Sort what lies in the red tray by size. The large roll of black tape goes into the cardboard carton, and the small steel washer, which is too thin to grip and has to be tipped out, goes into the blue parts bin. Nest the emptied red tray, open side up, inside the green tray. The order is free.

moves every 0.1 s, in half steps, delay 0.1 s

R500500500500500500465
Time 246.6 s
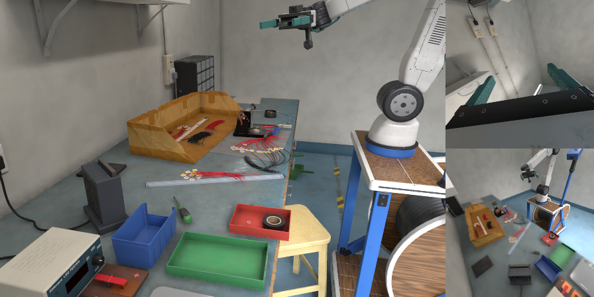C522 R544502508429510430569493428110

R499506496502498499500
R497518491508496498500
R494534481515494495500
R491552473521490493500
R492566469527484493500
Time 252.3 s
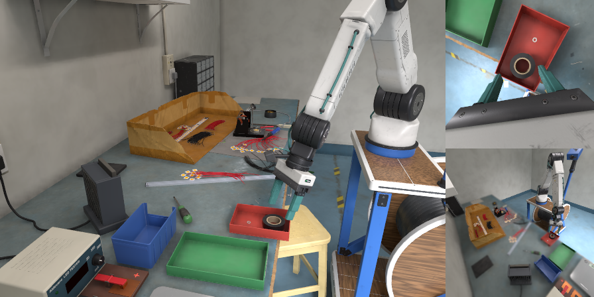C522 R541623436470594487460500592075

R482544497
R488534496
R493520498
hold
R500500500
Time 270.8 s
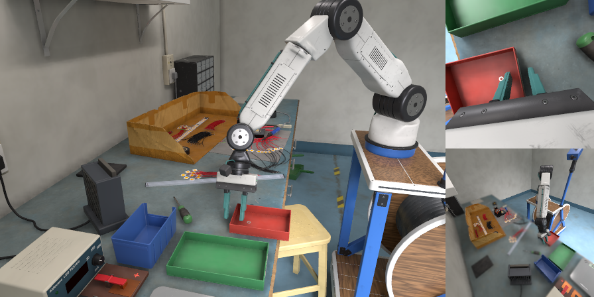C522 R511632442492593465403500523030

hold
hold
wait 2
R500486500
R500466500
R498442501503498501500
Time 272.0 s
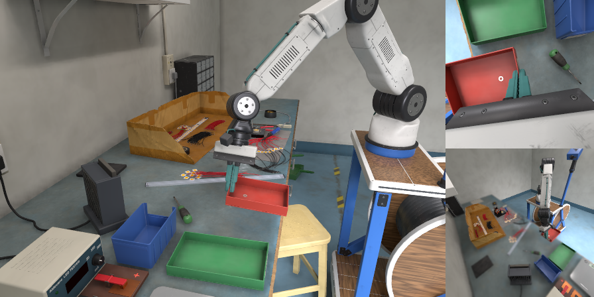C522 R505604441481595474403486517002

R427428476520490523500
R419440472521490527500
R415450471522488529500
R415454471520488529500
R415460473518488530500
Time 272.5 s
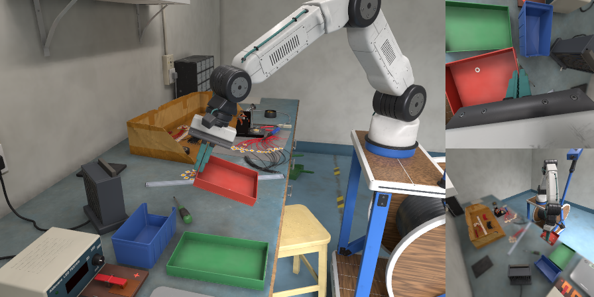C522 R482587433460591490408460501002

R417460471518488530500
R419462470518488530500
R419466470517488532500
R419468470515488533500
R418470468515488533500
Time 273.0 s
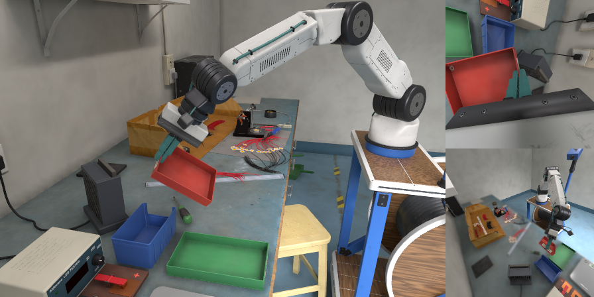C522 R459577425436577498425436482002

R418472468515488533500
R420478469515488533500
R425480470513488532500
R432484472512490530500
R449490479509492522500
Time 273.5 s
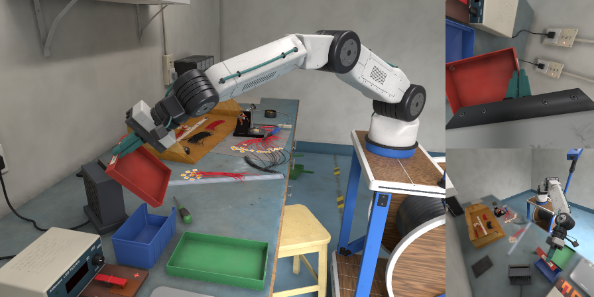C522 R438570417416555499449421466002

R468496485504494513500
R484498495502498508500
hold
hold
R500498500
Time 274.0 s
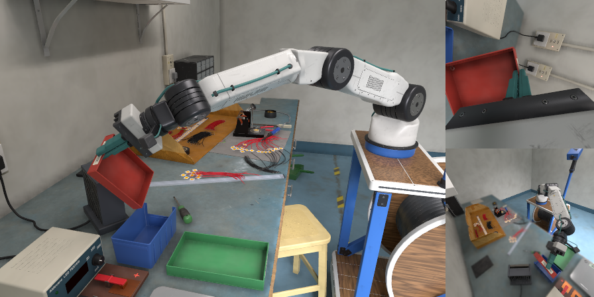C522 R434570415413549498455419463002

hold
hold
R506498498502498506500
R513496496504498511500
R525494492506498517500
R530498490507498521500
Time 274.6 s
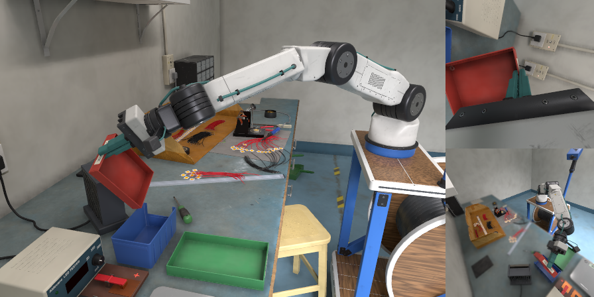C522 R436569414409542498462416460002

R534504487507498523500
R535512486508496525500
R540518487509496528500
R544524486510496530500
R547526482511496532500
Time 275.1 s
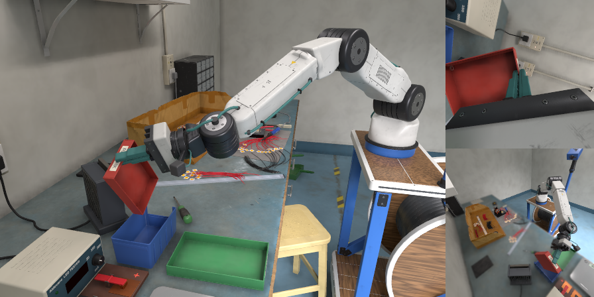C522 R447573410402518497486413452002

R549520484512496536500
R551514483510496537500
R550508486510496537500
R549510488509496535500
R545512489508496531500
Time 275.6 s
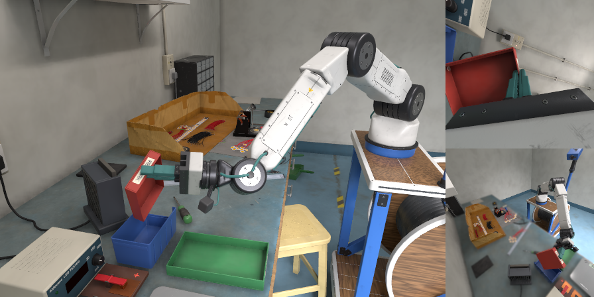C522 R461577406401484493517419444002

R534508493506496523500
R520506496503498516500
R508502499
hold
hold
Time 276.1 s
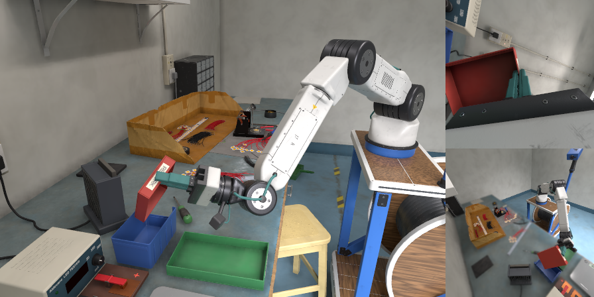C522 R466579405404472491528423442002

R500500500
R500500500501500502500
R500496500500500500500
R501486502500502494500
R501472502498504488500
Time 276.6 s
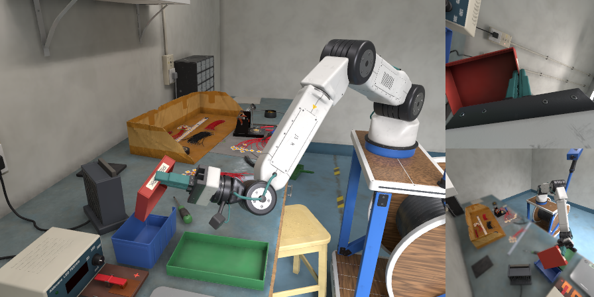C522 R466578405404474491526423442002

R501464502496506480500
R503464501493506471500
R504468501489508466500
R505478503489508466500
R506488504489508466500
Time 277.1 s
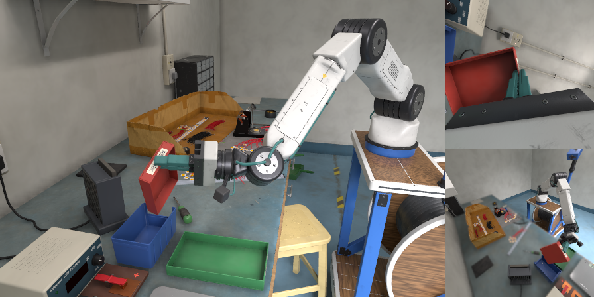C522 R467570405400500499501415448002

R508494504488510464500
R511498501488510464500
R511500501487508466500
R511502503487508466500
R511506503486508465500
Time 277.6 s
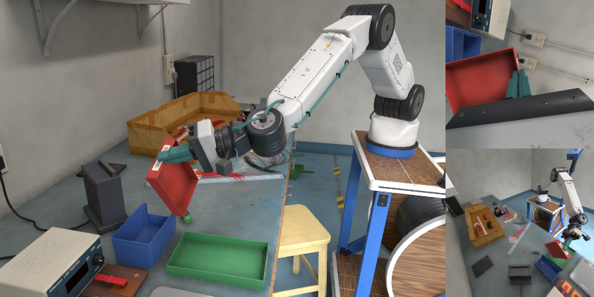C522 R470569406406533505467415460002

R513508502484508465500
R515512501485510467500
R515516501485510467500
R515520499483508468500
R515524499481508468500
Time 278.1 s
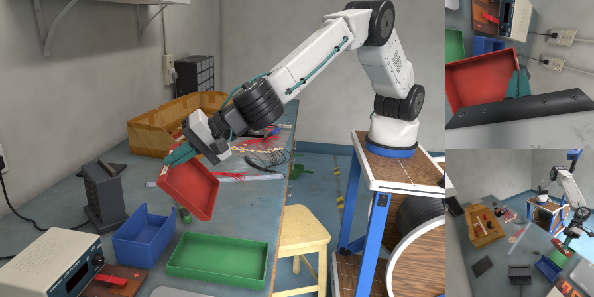C522 R474573406422562505439425476002

R516528499481508466500
R516530499482508466500
R515532499481508468500
R515536499479510469500
R516540499479510469500
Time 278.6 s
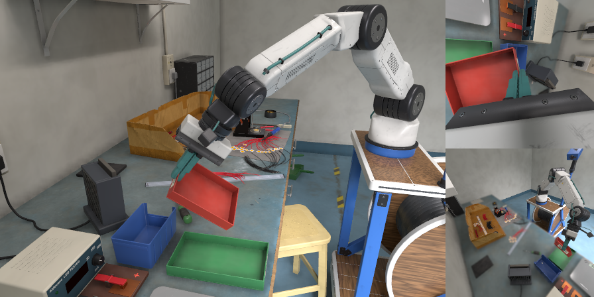C522 R478582406445583497417445495002

R516552497481508468500
R514560498479508469500
R513570496478508471500
R511574496478508471500
R511580496477508470500
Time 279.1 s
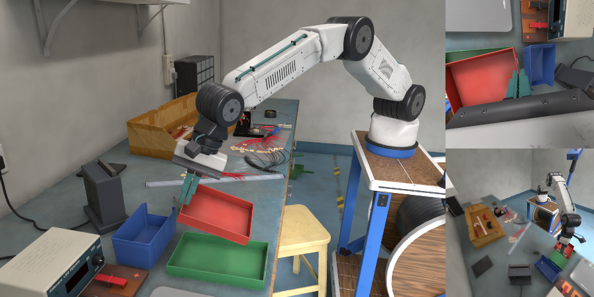C522 R482600405470594483405472511002

R511576496476508472500
R509568497477508474500
R508558498479506475500
R504538499486504482500
R503520497491504490500
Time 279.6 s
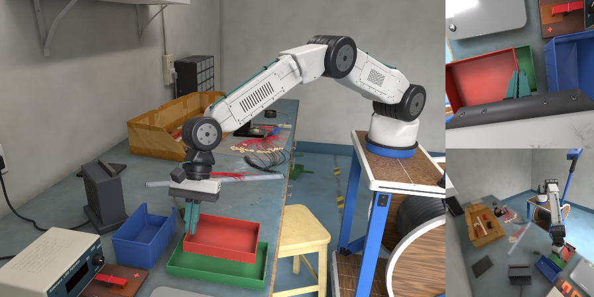C522 R484617404490593466402497520002

hold
R501502502499500498500
hold
hold
R500508500
